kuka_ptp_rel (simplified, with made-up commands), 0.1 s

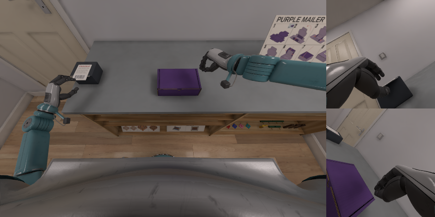R joints 96 63 -105 120 19 -30 71, 555 -186 913, 37 20 -91, 79 44 42, 0, tips 15 40 123, 21 50 125, 5 49 125. L joints -4 28 25 90 139 -35 -98, 510 446 847, 84 -25 -48, -50 0 -87, 31, tips 15 -24 125, 21 -70 126, 4 -70 126. Torso joints 244. Base. Head 0 63. Camera 157 0 1278, 45 0 -89, 0 -100 0

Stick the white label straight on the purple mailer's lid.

L: PTP_REL {A1 2.15, A2 0.06, A3 -0.93, A4 -1.94, A5 -0.57, A6 -0.15, A7 -0.14}
L: GRIP(31.3)
